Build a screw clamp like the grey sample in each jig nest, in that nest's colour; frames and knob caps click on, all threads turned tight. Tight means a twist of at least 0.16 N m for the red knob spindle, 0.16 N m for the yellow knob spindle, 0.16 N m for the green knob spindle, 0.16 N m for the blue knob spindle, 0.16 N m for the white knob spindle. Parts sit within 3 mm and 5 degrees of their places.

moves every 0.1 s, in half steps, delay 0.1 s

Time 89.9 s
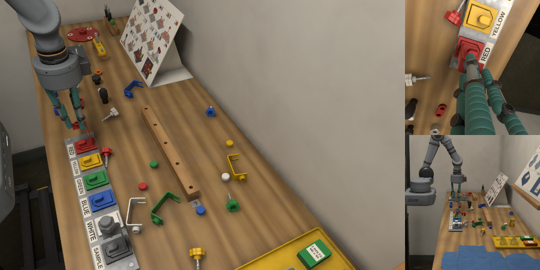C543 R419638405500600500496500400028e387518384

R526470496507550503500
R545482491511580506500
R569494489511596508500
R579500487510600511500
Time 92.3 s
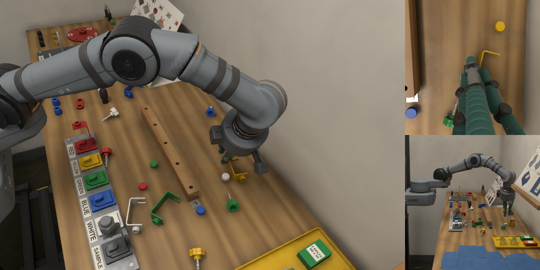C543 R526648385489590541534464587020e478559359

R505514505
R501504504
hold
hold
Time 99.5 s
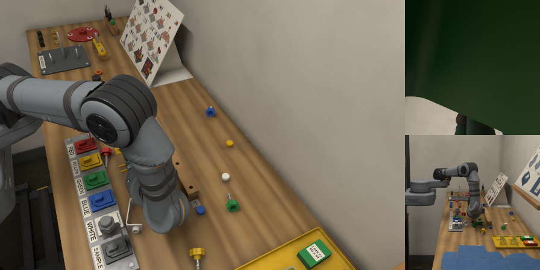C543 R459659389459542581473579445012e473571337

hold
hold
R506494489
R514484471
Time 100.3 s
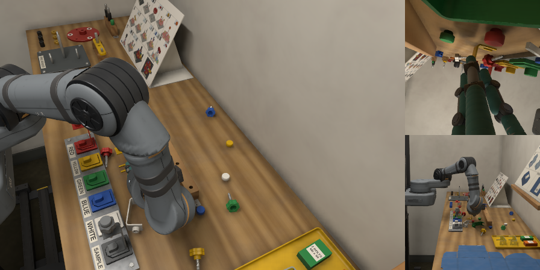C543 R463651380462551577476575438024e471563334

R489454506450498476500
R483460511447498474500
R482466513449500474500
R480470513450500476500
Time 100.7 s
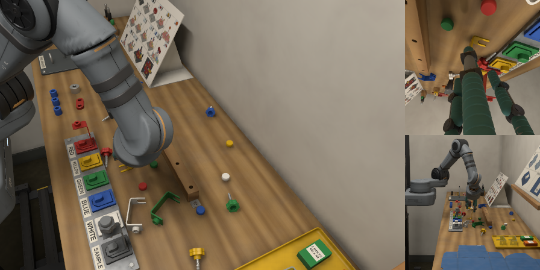C543 R460642381474582552488550414050e449536352

R478474516448498476500
R477476518447498474500
R477480520451500475500
R475486520458500478500
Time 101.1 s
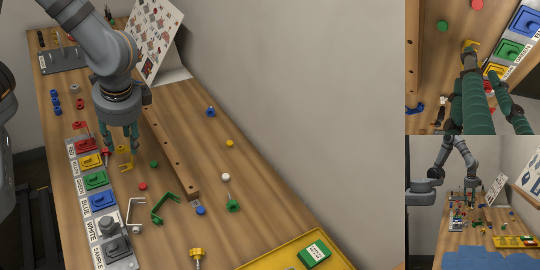C543 R455636385492598516495516401050e422523372

R481500517471500486500
R490516512
R497518505
R500510500502502502500
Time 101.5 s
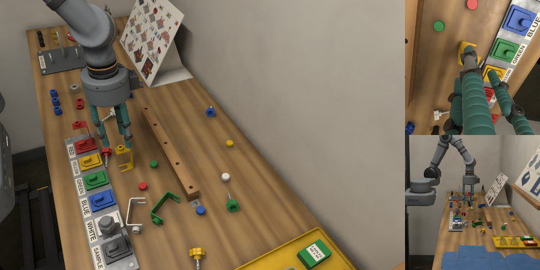C543 R452637388500600499496499400050e411521380

hold
hold
hold
hold
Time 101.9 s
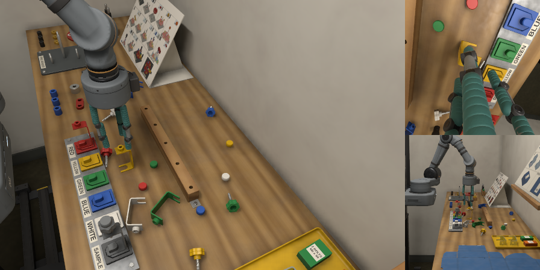C543 R452638388500600500496500400050e411521380

hold
R500500502
hold
hold
hold
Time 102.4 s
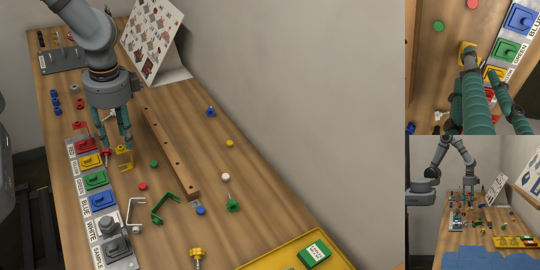C543 R452638388500600500495500400050e411521380

R500508500
R500516498500500500478
R500524498
R500528500
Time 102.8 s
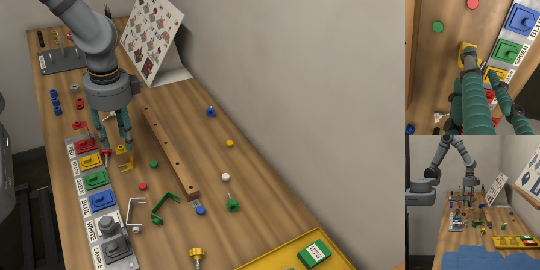C543 R452640388500600500495500400049e412522380

R500522500
R500512500500500500460
hold
hold
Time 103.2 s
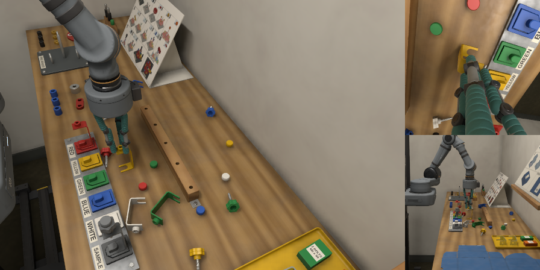C543 R452644388500600500495500400017e416524381

hold
hold
hold
R498496500
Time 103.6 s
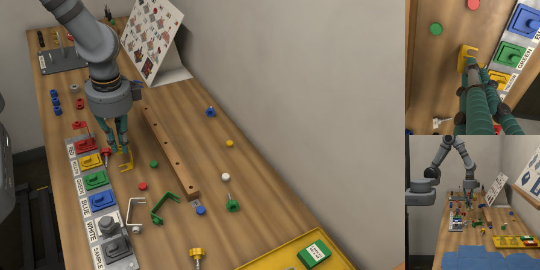C543 R452644388500600500495500400016e416524381

R498480500
R492460501
R472446500
R445440501
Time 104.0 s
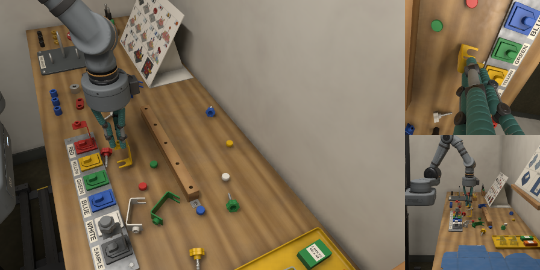C543 R451638388500600500495500400016e412522380

R419448503
R408462505
R415486503
R434508503
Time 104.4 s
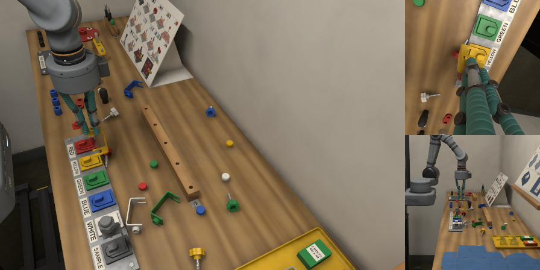C543 R432628389501600500495500400016e387516377

R462522502
R486524502e503508508
R498514500
R500504498
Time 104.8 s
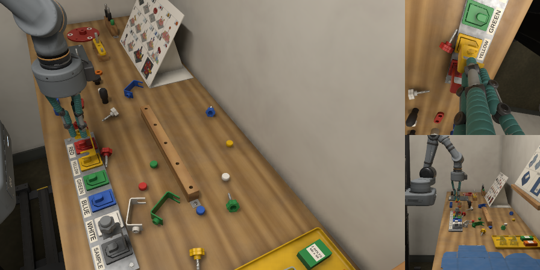C543 R427633389499600500495500400016e386517377

hold
hold
hold
R500504500500498500500
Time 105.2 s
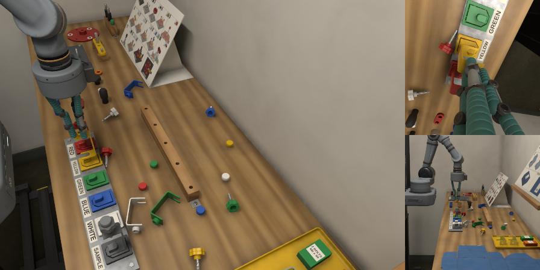C543 R427633389500600500495500400016e386517377

R502508502500496500500
R502512502500496500500
R502512502
R498510500
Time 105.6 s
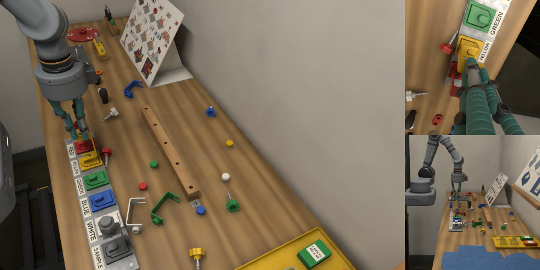C543 R427635389500600500498500400016e388518378

R498510500
R500510498e504506499
R502510500e504508497
R500510500e502506500
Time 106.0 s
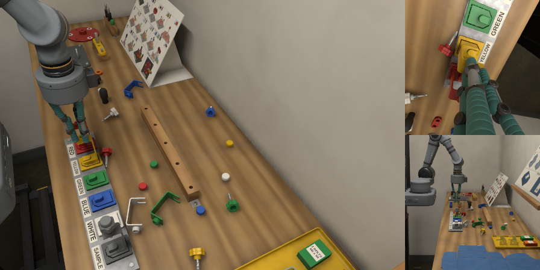C543 R427637389500600500498500400016e390518378

R498510500e504506501
R500512500
R502512500
R502518500
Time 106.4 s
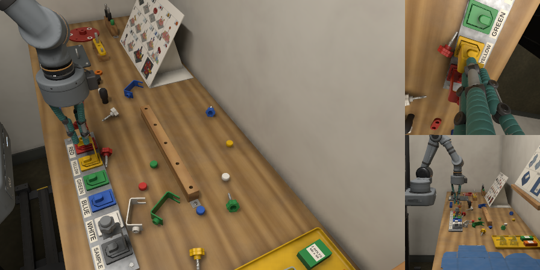C543 R427638389500600500498500400016e390520378

R502522500
R502520500
R502520500
hold
hold
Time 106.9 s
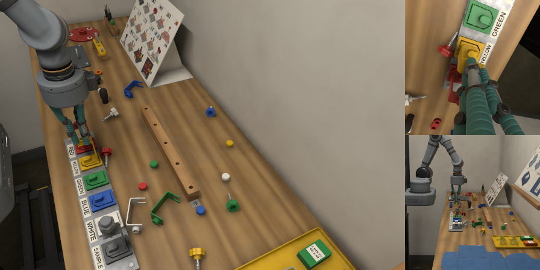C543 R427639389500600500498500400016e391520379

R502510500
R500502502500500500512
hold
R500502500
hold
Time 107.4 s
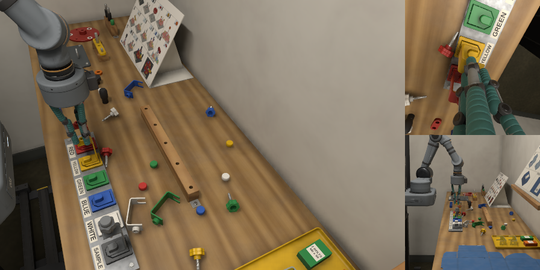C543 R427639390500600500498500400024e390520378

R500498500
R502482498
R509466492504500497522
R532470475513500492500
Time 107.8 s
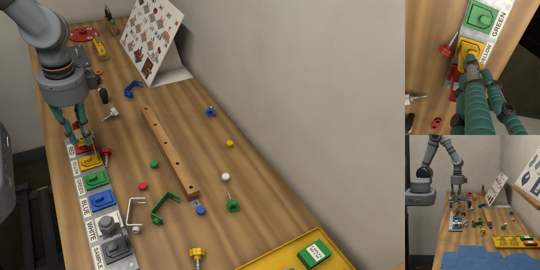C543 R427637389500600500498500400028e389519378

R557486454520500489500
R577500439522498488500
R585510434522498486500e556514459
R583514434520498487500e567520453
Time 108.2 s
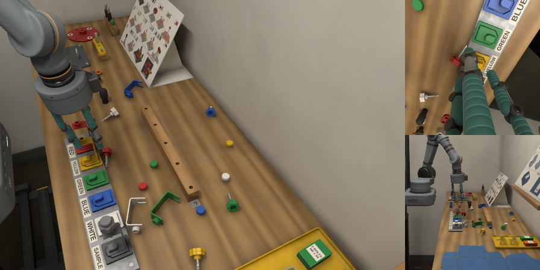C543 R438633381507599513498514401050e391518373

R578516433518498487500e581520452
R583522434517498489500e587522450
R585526436515498490500e590528443
R581530434513498490500
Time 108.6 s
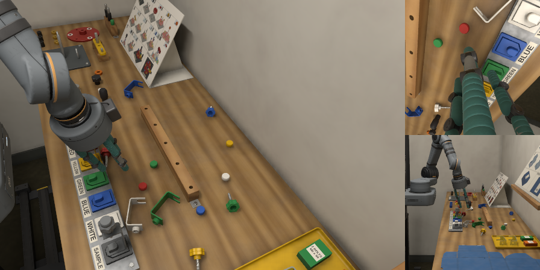C543 R456637366515595528501528404050e408523362

R575536439511498490500
R567544451509500492500
R553546465
R532540485
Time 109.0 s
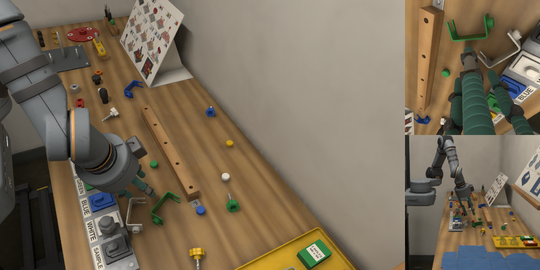C543 R472645353520591537503537407050e426532348

R514530500
R503514504
R500504502
hold
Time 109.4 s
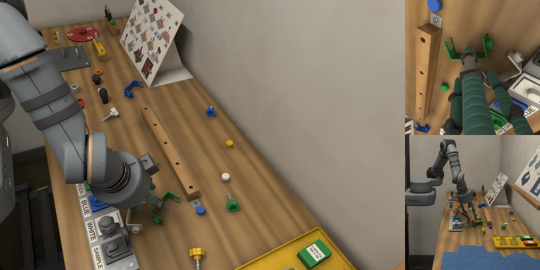C543 R476651351521591537503537407050e432537345

hold
R501508506
R504518510500500500470
R508528513
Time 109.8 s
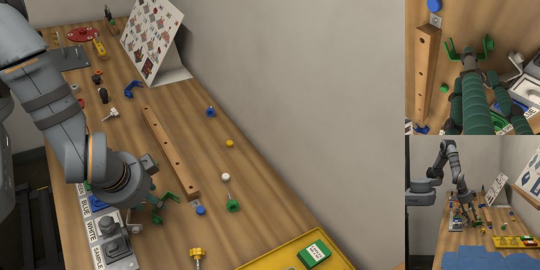C543 R477653352521591537503537407048e432538345

R510534513
R508534513
R506528511
R503516508500502498500
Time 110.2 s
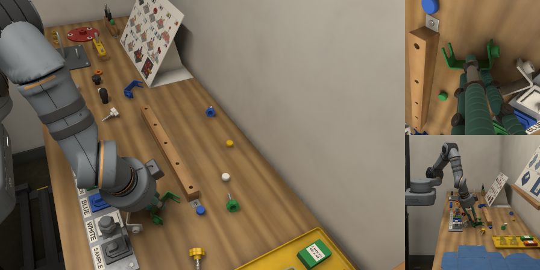C543 R478660355521591537503537407020e436543345

R503508504500502498480
hold
hold
hold
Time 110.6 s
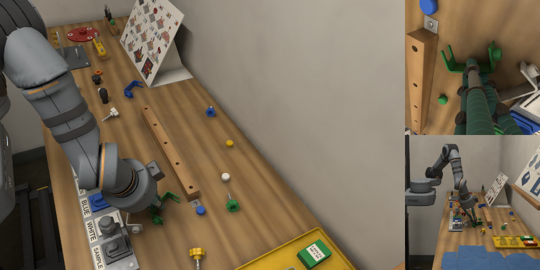C543 R479661355522591536503537407009e436544345

hold
R500500500
hold
hold
